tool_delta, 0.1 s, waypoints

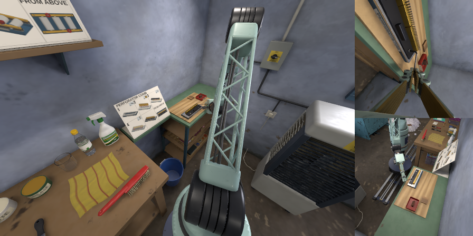R 291 666 981, 0 49 87, -2 -87 49, 3. Base. Camera 1600, 0 65 76, 100 0 0

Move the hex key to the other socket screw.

R500510497499503498497 B500499500
